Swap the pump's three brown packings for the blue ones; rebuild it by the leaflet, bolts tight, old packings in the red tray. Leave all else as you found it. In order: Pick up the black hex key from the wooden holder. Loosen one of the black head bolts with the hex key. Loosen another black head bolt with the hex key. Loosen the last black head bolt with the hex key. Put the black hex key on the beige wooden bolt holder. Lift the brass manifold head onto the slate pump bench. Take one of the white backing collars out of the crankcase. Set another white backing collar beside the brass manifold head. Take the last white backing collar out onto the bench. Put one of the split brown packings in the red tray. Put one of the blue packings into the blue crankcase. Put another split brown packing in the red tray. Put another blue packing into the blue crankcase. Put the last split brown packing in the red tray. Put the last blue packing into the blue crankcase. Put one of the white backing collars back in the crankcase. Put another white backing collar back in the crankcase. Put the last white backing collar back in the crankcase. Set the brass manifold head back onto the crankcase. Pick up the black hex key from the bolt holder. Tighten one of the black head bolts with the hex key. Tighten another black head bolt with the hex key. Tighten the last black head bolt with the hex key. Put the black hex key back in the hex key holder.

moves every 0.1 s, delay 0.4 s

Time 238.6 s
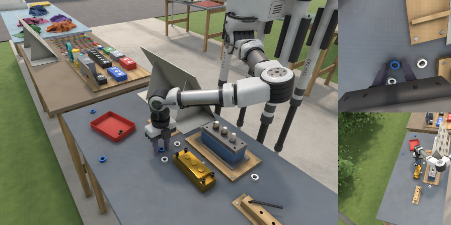C536 R492661407500600500581500558038e578582396

hold
R500500500500500500493
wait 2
R501493500
R503485500
R511477499
R522474497
R535470494
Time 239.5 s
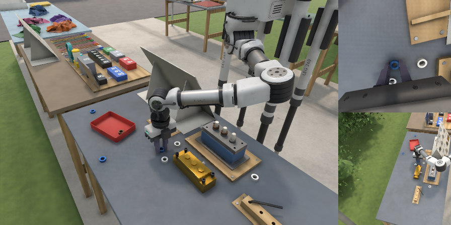C536 R492661407500600500581500558024e578582396

R545468493e550482510
R552467493e557482515
R555469493e559483520
R555469492
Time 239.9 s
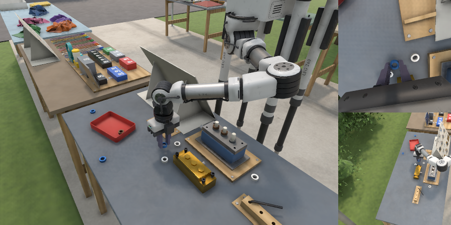C536 R496653407500600500581500558024e584577396

R556472491
R557473491501500500500
R557476491
R555479492
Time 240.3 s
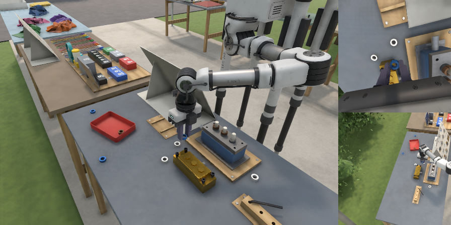C536 R516640404500600499581501558024e605570402

R550484493
R539492495
R528500496
R515507497
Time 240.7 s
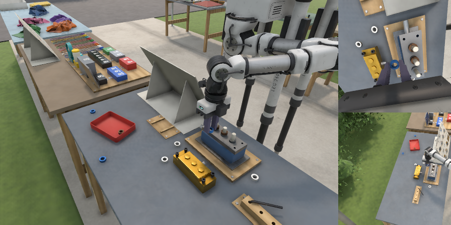C536 R538629401499600500581501558024e628564416

R506511499
R501509500
hold
hold
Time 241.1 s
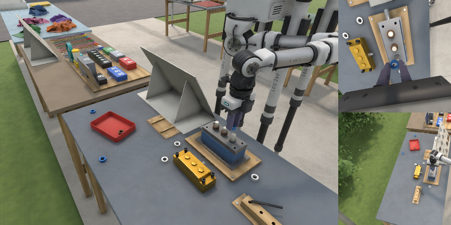C536 R555625399499600500581500558024e640563428

hold
hold
R499505500
R499511500
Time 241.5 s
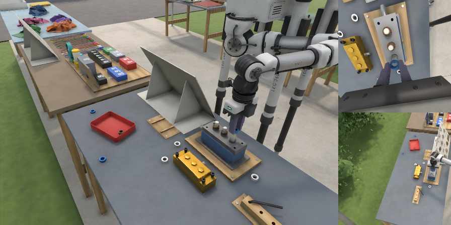C536 R557628398500600500581500558024e641565429

R500515500
R500516500
R500517500
R500517500
R500511500
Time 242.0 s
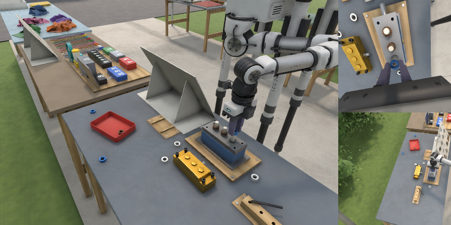C536 R556631398500600500581500558024e641566428

hold
hold
R500500500500500500514
hold
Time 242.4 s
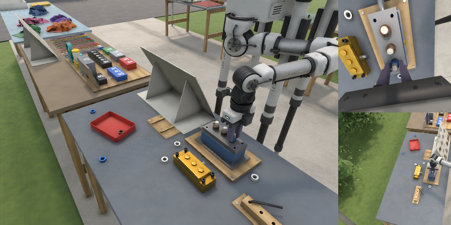C536 R557638398500600500581500558024e641569428

hold
hold
hold
hold
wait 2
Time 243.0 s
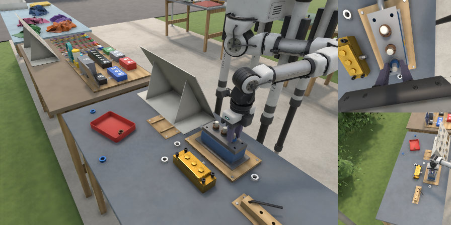C536 R557638398500600500581500558035e641569428

R500493500
R500484500
R500478500
R498479502
R493484509
R488490517
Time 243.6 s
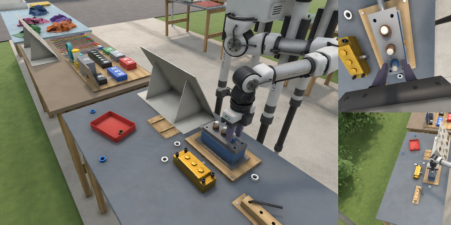C536 R556636398500600500581500558038e641569428

R486499521
R487508519
R492516511500499500500
R496520504
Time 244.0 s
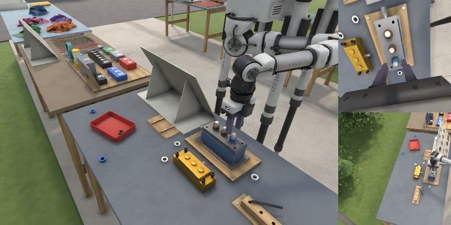C536 R555629401500600500581500558038e641565428

R499520500500500500500
R500517500e499512497
R500510500
hold
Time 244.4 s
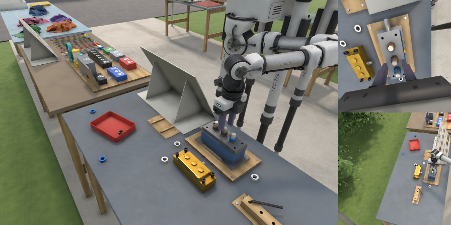C536 R550632407500600500581500559038e638565425

hold
R501500500500500500480
R501500500
hold
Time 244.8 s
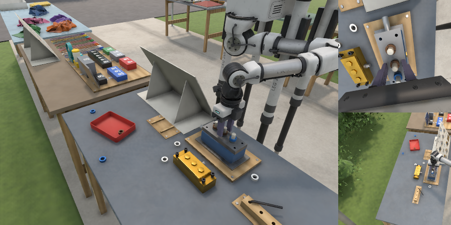C536 R550638407500600500581500559038e638569424

hold
hold
hold
hold
R500500500500500500493
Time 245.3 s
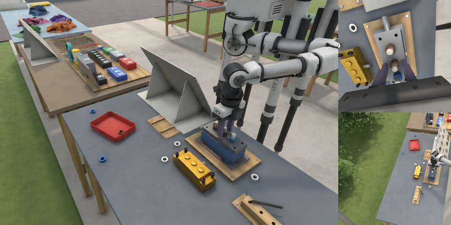C536 R550638407500600500581500559037e638569424

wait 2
R500491500
R499482500
R499473499
R497470498
R489467496
R479468495
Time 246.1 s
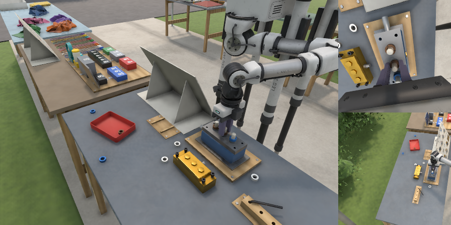C536 R550637407500600500581500559024e638568424

R464474498
R451483502
R442493507
R438501510
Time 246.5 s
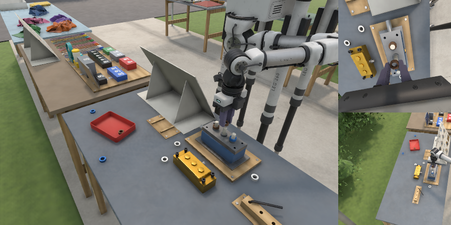C536 R549625406500600500581500559024e637562424

R437508513
R438512514
R439515515
R440517515
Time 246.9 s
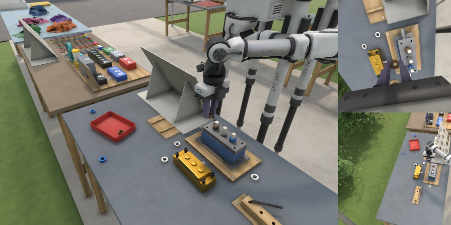C536 R531618406500600500581500559024e620557412

R441520516
R442522517
R442524518
R443525518
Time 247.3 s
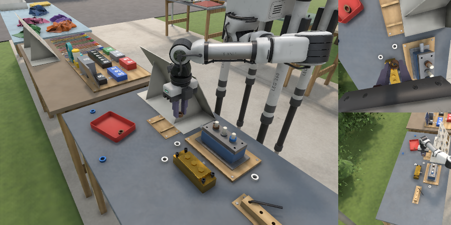C536 R506622411501600500581499559024e595556401

R444526518
R445528519
R446530520
R448532521
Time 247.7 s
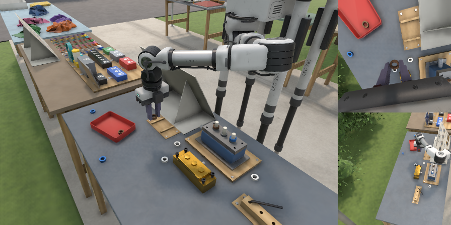C536 R482630418500600501581499559024e569560398

R452533521499500501500
R457534521
R469531519
R482527516
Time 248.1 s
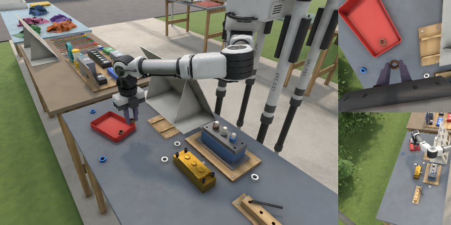C536 R459641426501600501581499559024e544568401

R492520510
R498514504500500500514
R500507500
hold
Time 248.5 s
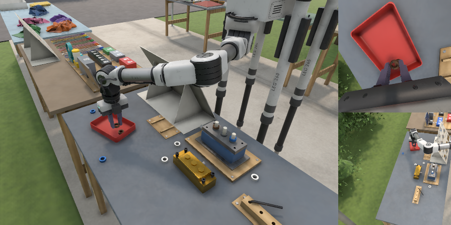C536 R442654435501600500581500559024e526576409

hold
hold
hold
R500493500
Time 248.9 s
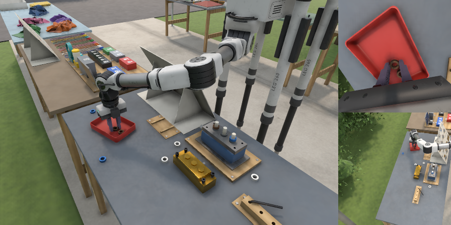C536 R440660437500600500581500559032e523579411

R500485498
R499478490
R499477479
R498478463
R496481450
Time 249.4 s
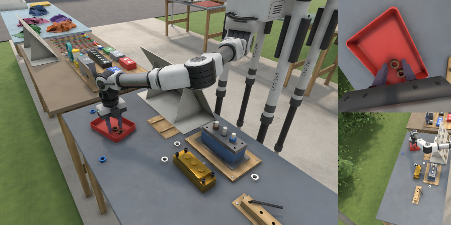C536 R440658437500600500581500559038e523579410

R495486442
R495491439
R496498441
R496504446
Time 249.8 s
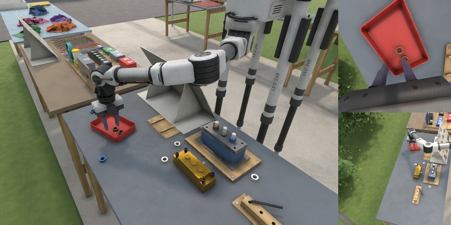C536 R439649427500600500581500559038e526575409

R497511459
R498516472
R499518486
R499516495
